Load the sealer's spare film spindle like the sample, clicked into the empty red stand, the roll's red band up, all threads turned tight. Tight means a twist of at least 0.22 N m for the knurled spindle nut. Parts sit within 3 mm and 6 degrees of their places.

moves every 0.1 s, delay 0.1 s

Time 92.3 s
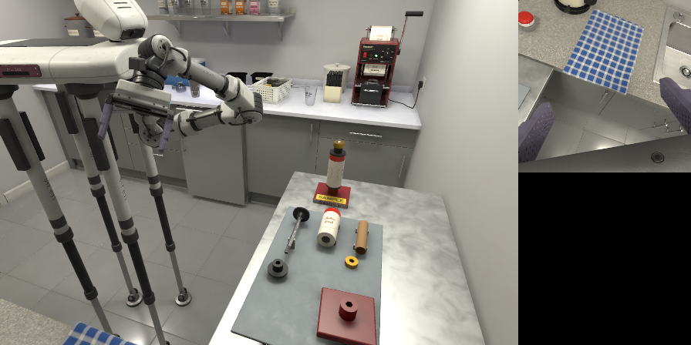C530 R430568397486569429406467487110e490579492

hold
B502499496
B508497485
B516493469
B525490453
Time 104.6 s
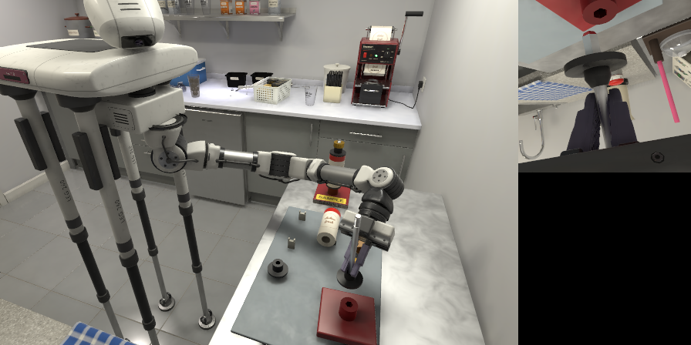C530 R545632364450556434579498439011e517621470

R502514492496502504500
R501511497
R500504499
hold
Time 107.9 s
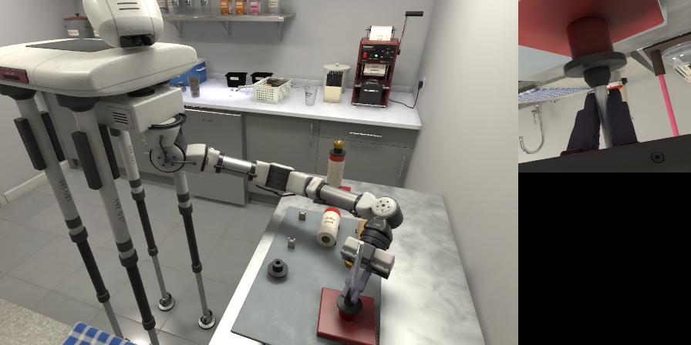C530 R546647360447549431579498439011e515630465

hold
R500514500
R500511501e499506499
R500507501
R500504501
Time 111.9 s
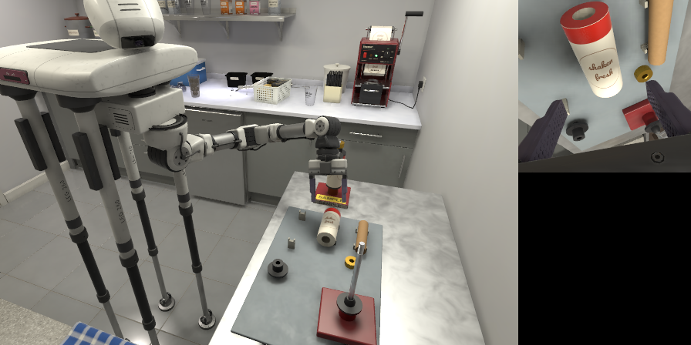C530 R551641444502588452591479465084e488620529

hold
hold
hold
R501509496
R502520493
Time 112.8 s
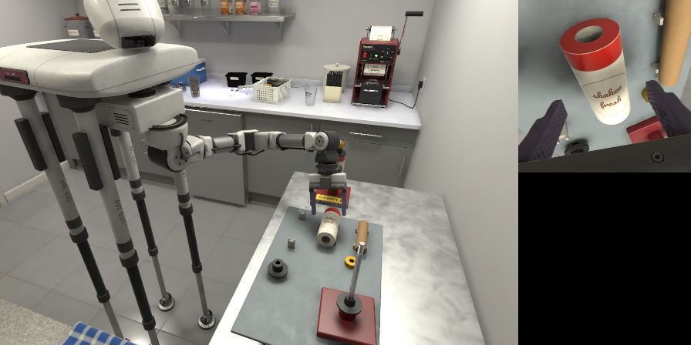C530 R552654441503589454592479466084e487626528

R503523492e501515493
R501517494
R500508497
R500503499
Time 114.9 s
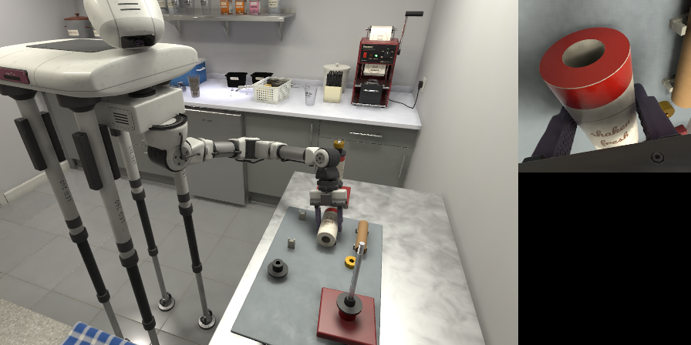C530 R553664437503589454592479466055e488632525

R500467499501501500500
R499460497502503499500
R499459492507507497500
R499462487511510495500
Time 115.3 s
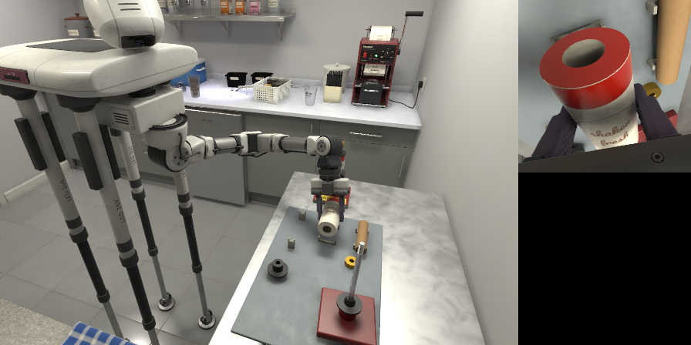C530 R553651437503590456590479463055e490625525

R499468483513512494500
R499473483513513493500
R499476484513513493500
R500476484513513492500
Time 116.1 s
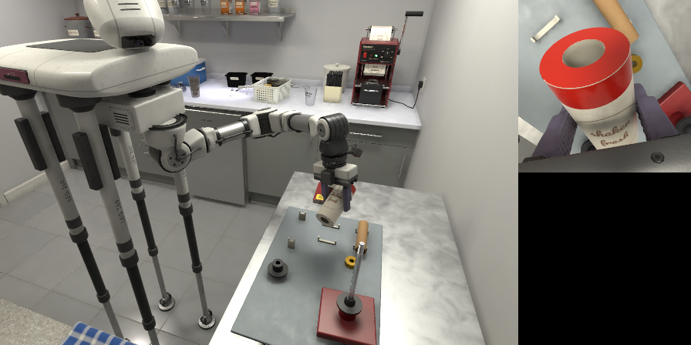C530 R552630424514598487567481428055e505598511

R501475483510513489500
R501475482510513489500
R501475482510512488500e506479480
R501475482509512488500e504480482
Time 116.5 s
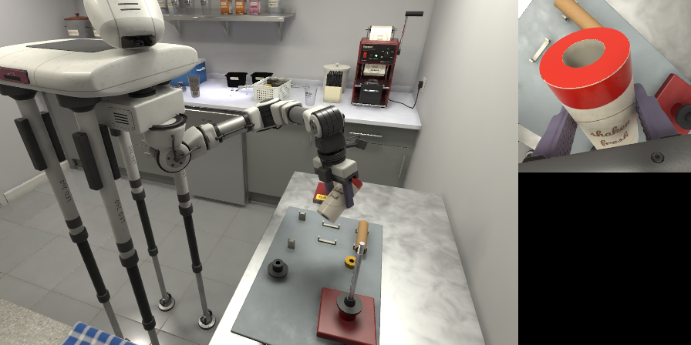C530 R553621417528596497549483415055e508587503

R501474482508513487500
R502474481508513487500
R502474481507513486500
R501474480507513486500
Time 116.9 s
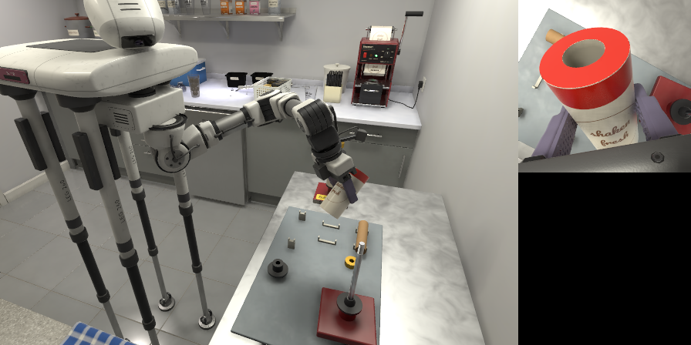C530 R553609408547588501528487405055e508577494

R501473481506513486500
R501473480506513486500
R502474480505513486500
R501474479504513485500e498490492
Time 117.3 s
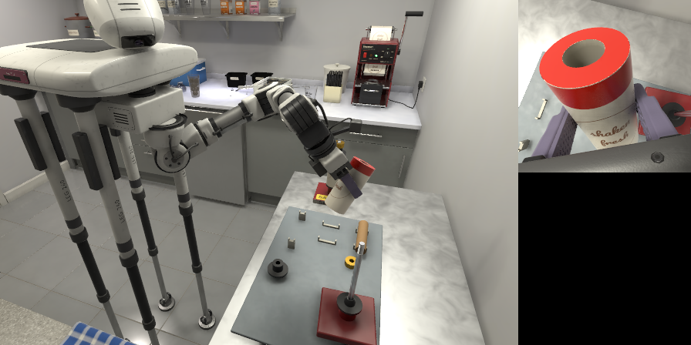C530 R554600402561579499511490401055e508571491

R501474477503513485500e504502491
R500476474502513485500e506506489
R500479469502512485500e505501486
R499482463502512485500e507504481
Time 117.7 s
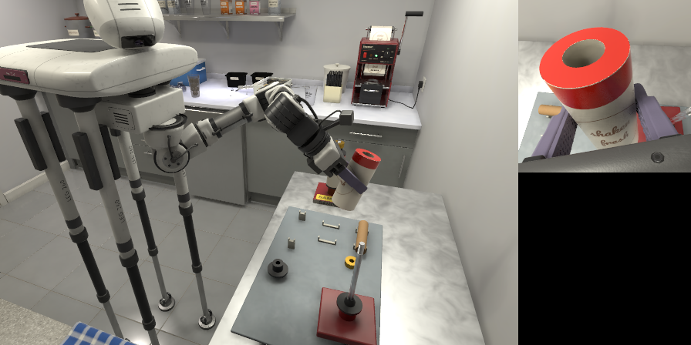C530 R554591392575565489491494401055e508570487

R499486455501512485500e511510474
R498492449500512486500e511510470
R498497451499511487500
R497499458499509489500
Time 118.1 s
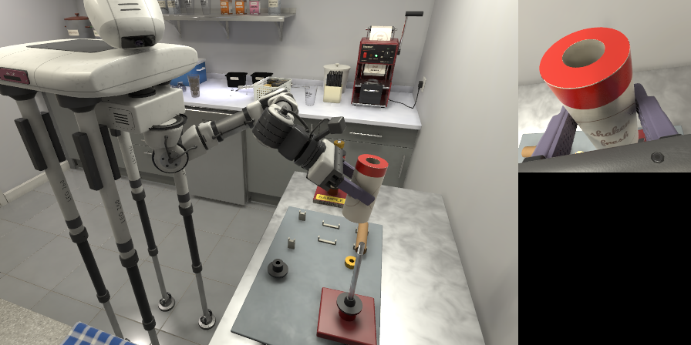C530 R553586373584550477474498403055e512573477

R498504471499506493500
R499509482500504496500
R500508492500502498500
hold
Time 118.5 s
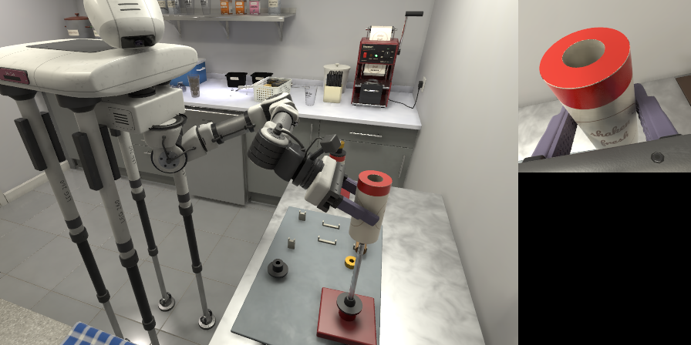C530 R552588363586542469466500406055e513574470

hold
hold
hold
R500508500
R500517500500500501500
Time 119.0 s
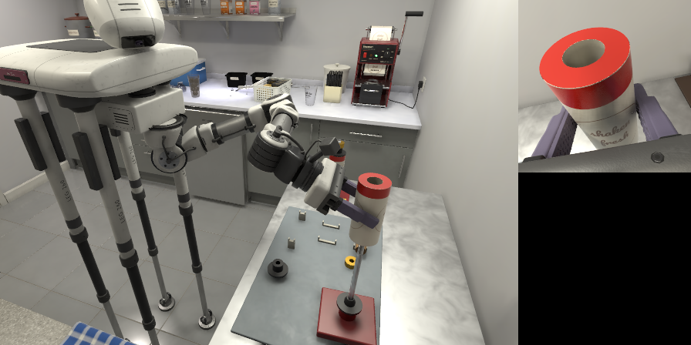C530 R552589362586541469466500406055e513574470

R500527500
R500533500
R500541500
R500546500
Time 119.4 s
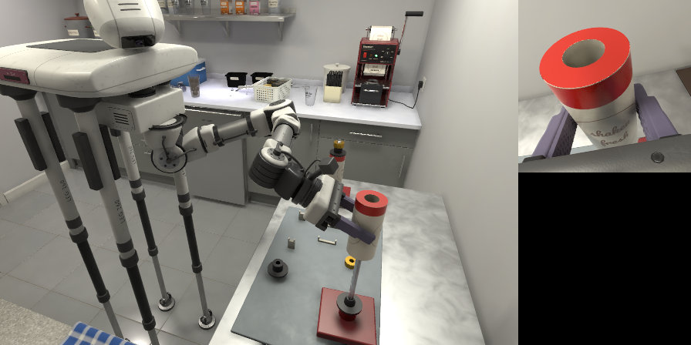C530 R552600362585542469466500406055e515579470

R500549500
R499549500e505523500
R499547500e504521498
R499543501e503519497
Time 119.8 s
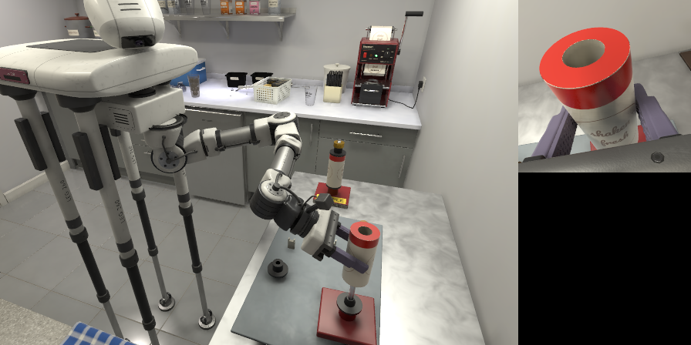C530 R552620362585542469466500406055e517588470

R500536501
R500529500
R500522500
R499517500
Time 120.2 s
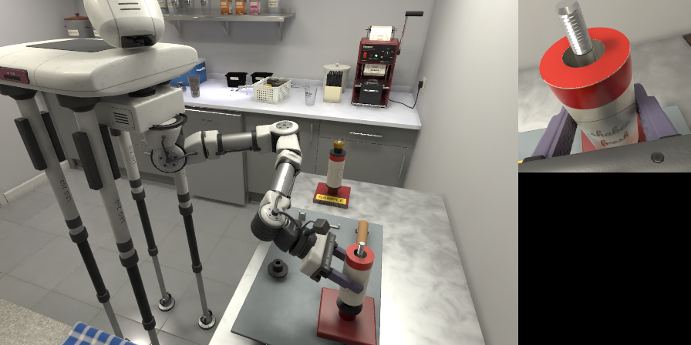C530 R552634362585542469466500406055e518596469

R499513501
R500510500
R500506500
hold
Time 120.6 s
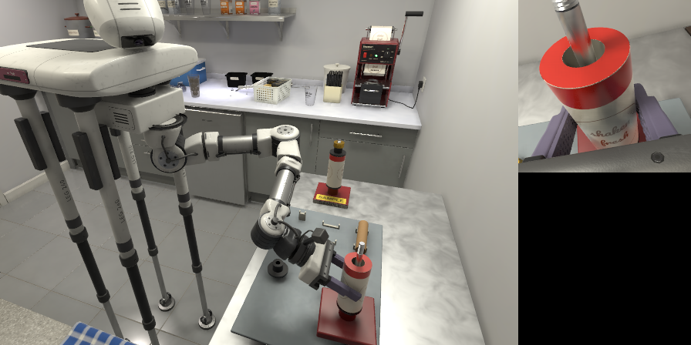C530 R552639362585542469466500406055e518599468

hold
R500502500500500500521
hold
hold
R500501500
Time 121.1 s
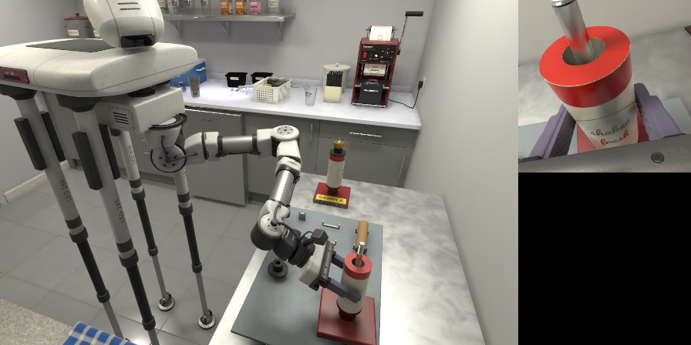C530 R552639362585542469466500406066e518600468

hold
hold
hold
hold
R492496503
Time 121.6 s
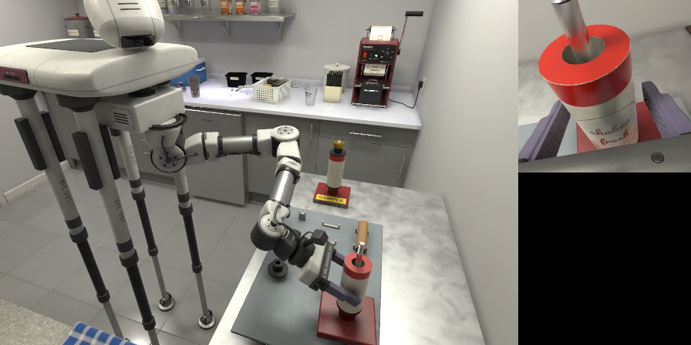C530 R552639362585542469466500406076e518600468

R483491506
R473486509e499489505
R468485512500500501500e498487504
R463487517502503504500
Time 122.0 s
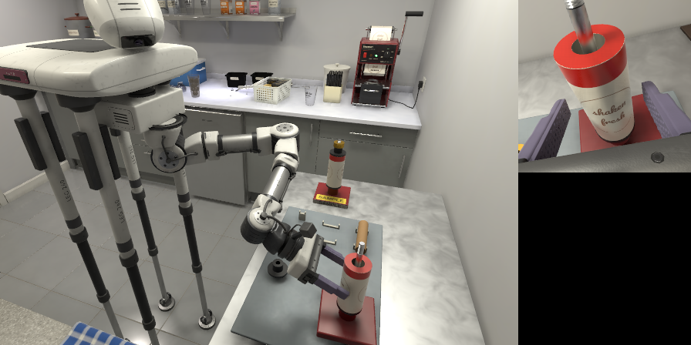C530 R544636365585542469466500406076e518598469

R462491521503507508482
R468497523505510511500
R475504523506511513500
R479508522507512513500
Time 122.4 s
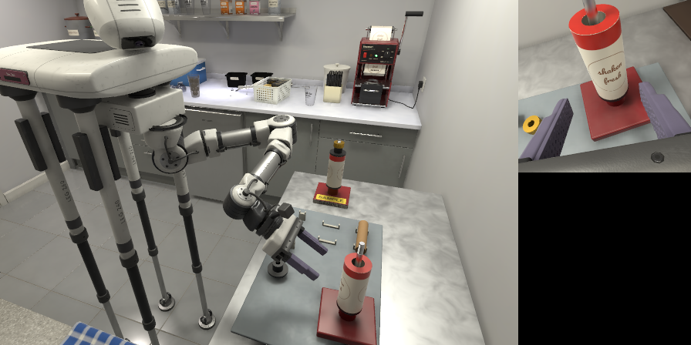C530 R531633374577553463457500410063e517594478

R480508522507512513500e489495538
R480507522507513513500e487494537
R481507523508513513500
R481508523509512513500
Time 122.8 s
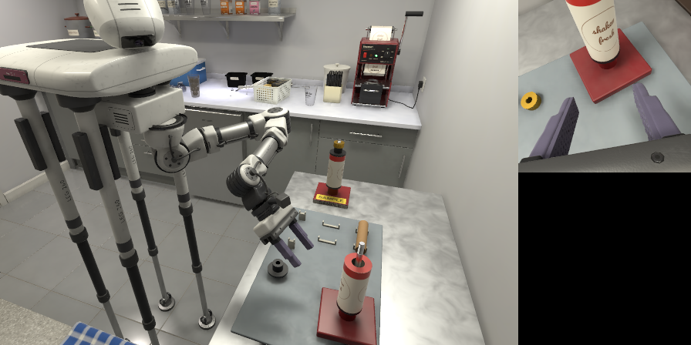C530 R523636383559569458442500419058e513592493

R480507523509512512500
R480507523510512511500
R480507524510513511500
R481507524511512511500
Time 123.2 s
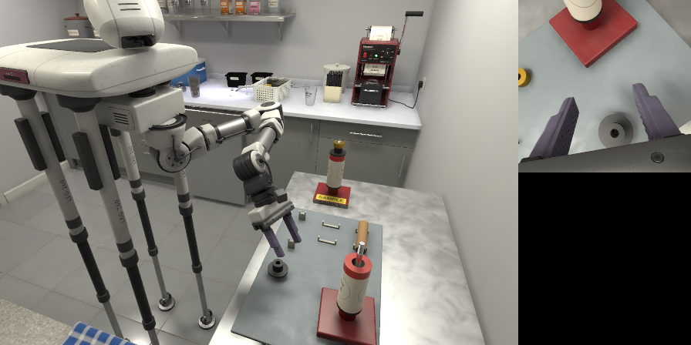C530 R515639392540582460429500430058e508591504

R481507523511512510500
R484508520510511509500
R487509517509510508500
R492512511508508506500
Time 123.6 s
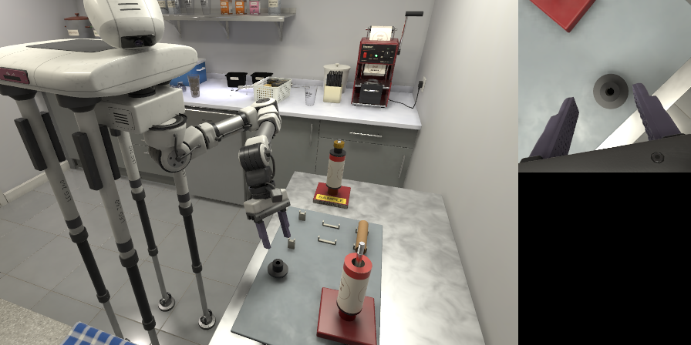C530 R508642401523591467419500442058e504589510

R495514506506505504500
R498511501504503502500
hold
hold
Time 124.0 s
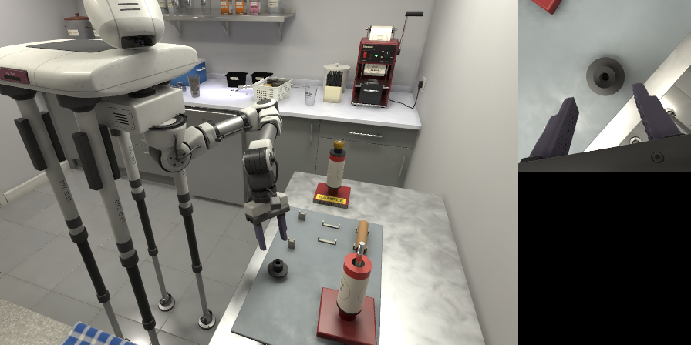C530 R506646403517595473415500448058e504590510

hold
R502511497
R505523494
R506533491
R507534490
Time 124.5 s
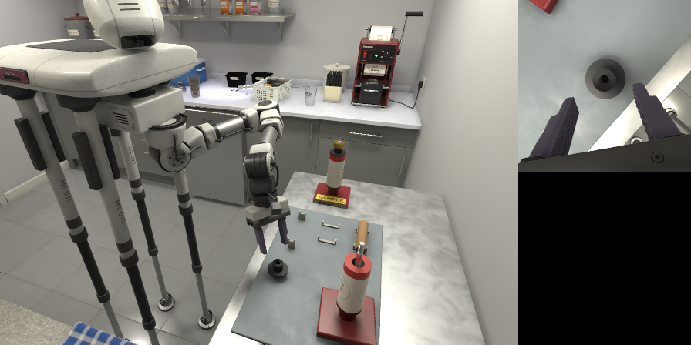C530 R507650402517595473415500448058e505592508

R505529492
R504521494
R502511497
hold
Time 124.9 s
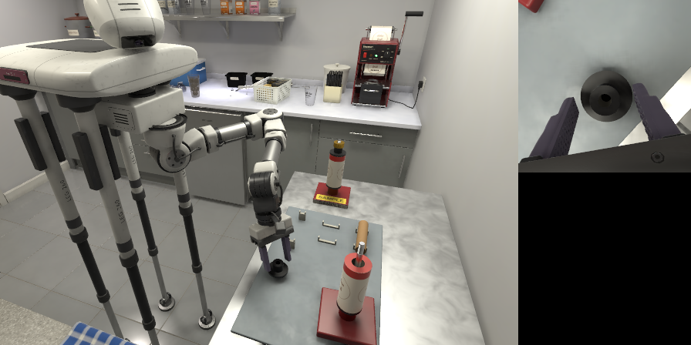C530 R509662399517595473415500448058e508598505

hold
R500499500500500500460
R500500500500500500460
R500500500500500500460
hold
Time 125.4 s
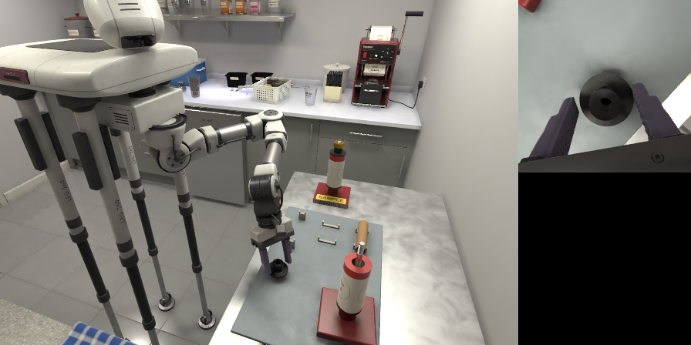C530 R510663399517595473415500448058e508598504

R500500500500500500460
R500500500500500500469
hold
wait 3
R500490500
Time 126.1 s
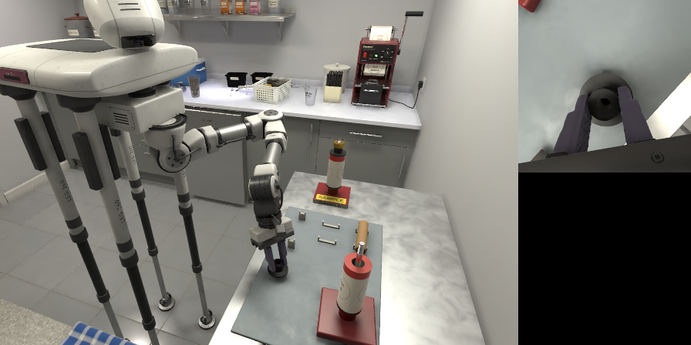C530 R509663399517595473415500448028e508598504

R500479500
R502467498500499500500
R505460496500498500500
R510453491500497500500
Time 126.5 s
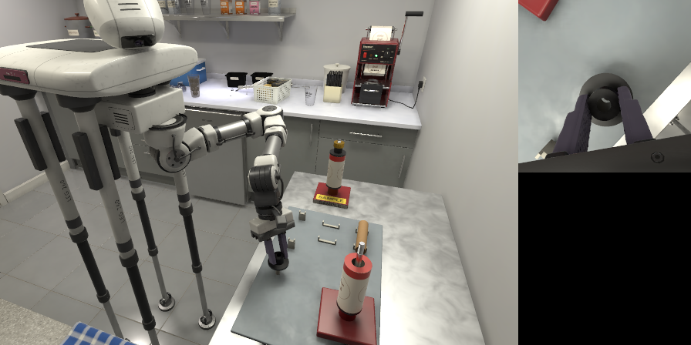C530 R510654398517595473415500447028e508594504

R515449487500496500500
R519448483500495500500
R522449481500494500500
R523449480500493499500
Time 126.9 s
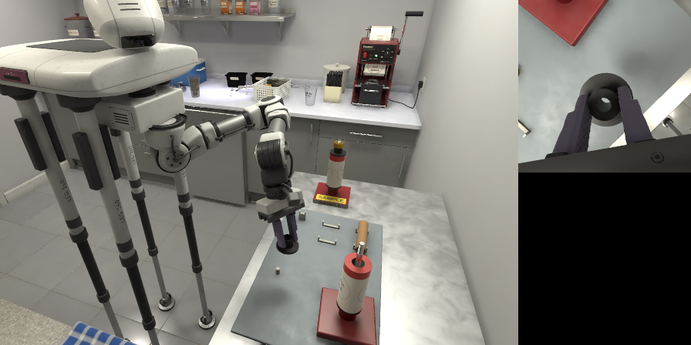C530 R516634393519595474419500442028e509584499

R523449480500493499500
R523449480500493499500
R524450480500493500500e502480471
R527453478500493500500e507492466
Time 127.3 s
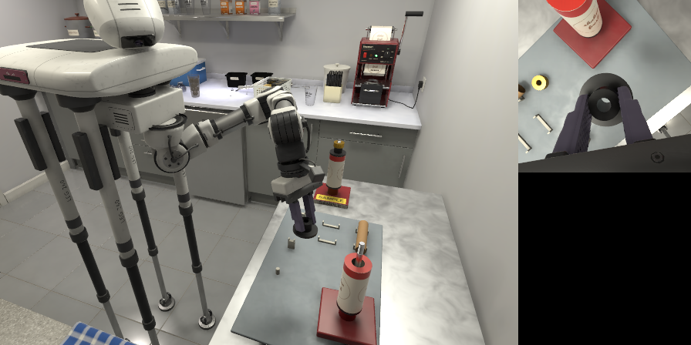C530 R527611384522595477425501433028e509572486

R529457475500494500500e507494462
R533466472500494499500e504490459
R535474469500495499500e501489458
R535487470500496499500
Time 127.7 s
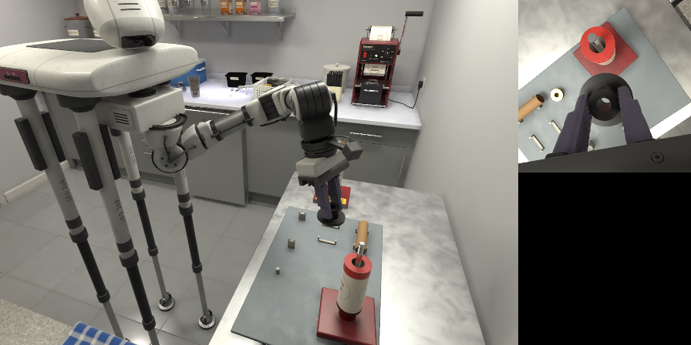C530 R537597374524595479431501428028e511570474

R531498473500497499500
R524508481
R515511488500499499500
R508509495
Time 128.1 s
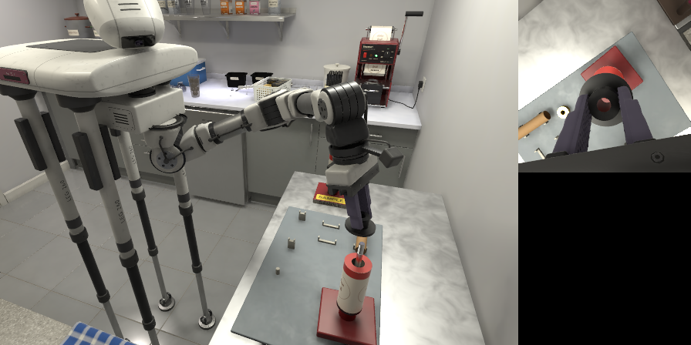C530 R549597364525595480433501426028e511569459

hold
R500501500
hold
hold
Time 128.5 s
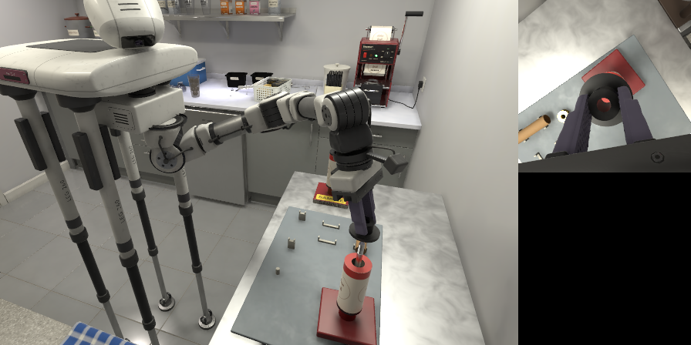C530 R549598363525595480433502426028e512570458

R501504500
R501507500
R501509500
R500509500
